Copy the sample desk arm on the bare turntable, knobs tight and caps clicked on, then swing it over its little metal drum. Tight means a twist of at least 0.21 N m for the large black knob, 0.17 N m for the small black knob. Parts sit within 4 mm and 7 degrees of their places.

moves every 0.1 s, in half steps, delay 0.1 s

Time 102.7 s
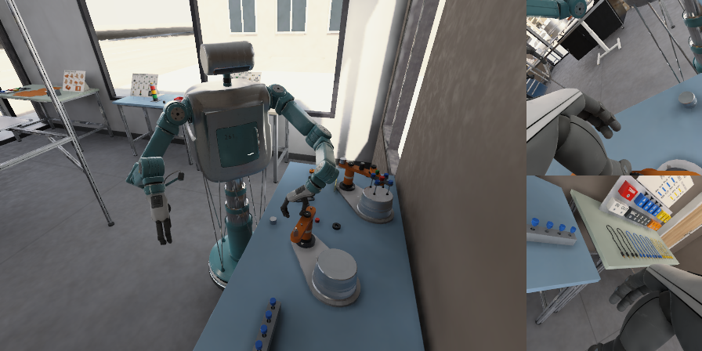C532 R417652406500600500525500403059t515510624i521584625m504584626e369640476 L529672452500600500600500505038t512475623i521422626m504422625e561620519

L532504507t505509501
L531504496t501511501
L528502485t497513501
L515500483t495510501
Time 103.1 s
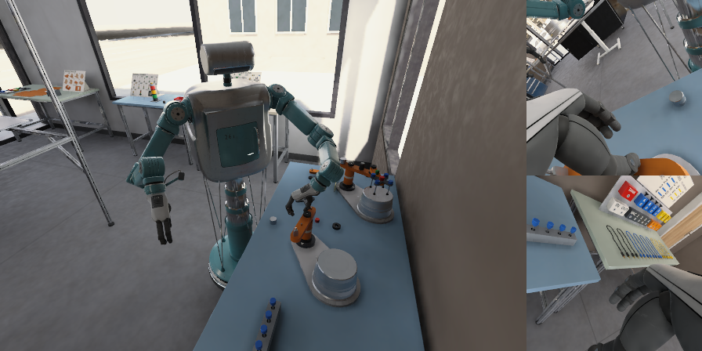C532 R417652406500600500525500403059t515510624i521584625m504584626e369640476 L534673454500600500600500505042t522479623i521422626m504422625e563620521

L505500489t493508501
Lt492504500
Lt494500500
L500500500t495498500
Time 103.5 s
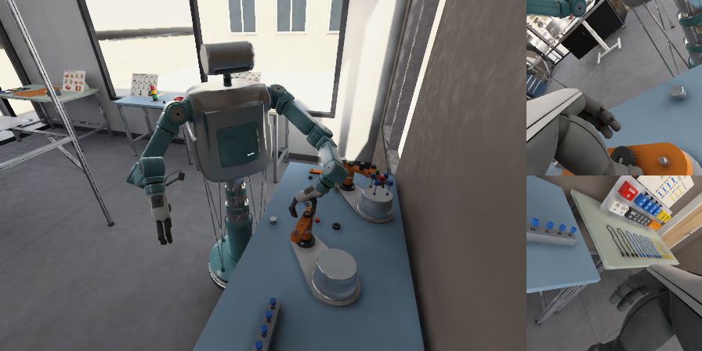C532 R417652406500600500525500403059t515510624i521584625m504584626e369640476 L536673451500600500600500505053t517490625i521422626m504422625e561619519

L499500493t497497500
L497500479t497496500
L491500473t498495500
L483500476t499494500
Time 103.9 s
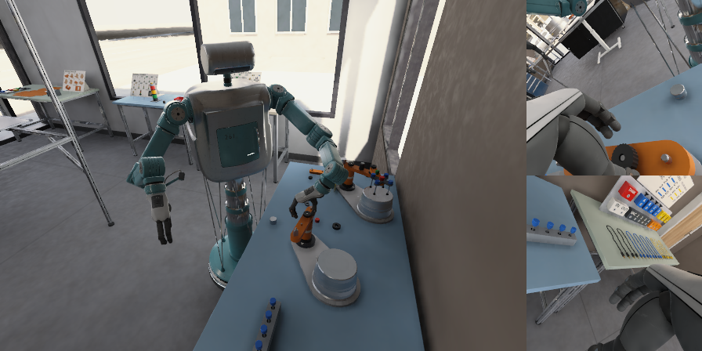C532 R417652406500600500525500403059t515510624i521584625m504584626e369640476 L537673450500600500600500505053t514490625i521422626m504422625e560618517

L474500485t500493500
L469500496t501492500
L470500507t503491500
L473500518t505490500
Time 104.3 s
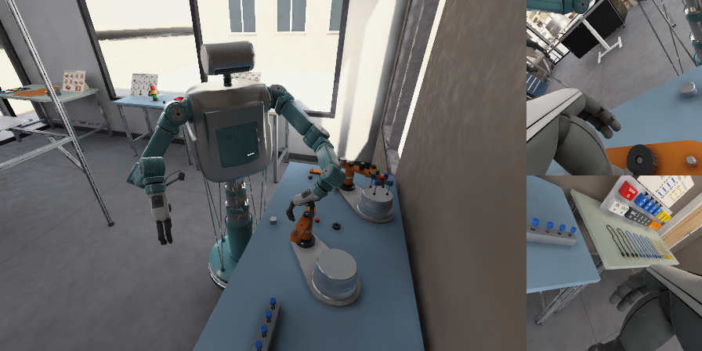C532 R417652405500600500525500403059t515510624i521584625m504584626e369640476 L533673446500600500600500505053t510490624i521422626m504422625e556617513

L482500527t508491500
L494502535t509494500
L508504533t509499500
L520504528t507504500
